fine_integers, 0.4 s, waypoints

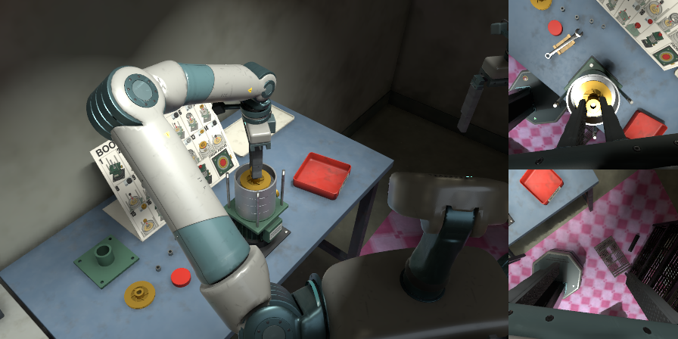R 455 -345 418, 1 0 -100, 0 -100 0, 128. L 533 194 270, 0 0 -100, 100 4 0, 25. Base. Camera -313 318 1088, 71 -10 -69, -14 -99 0
45477,-34541,41836,31415,-4,91,12800,53338,19382,26998,21807,22587,14,2513,0,0,0

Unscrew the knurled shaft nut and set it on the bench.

45486,-34512,41844,31412,-4,90,12800,53361,19441,27052,20024,24196,6,9,-6,0,-1
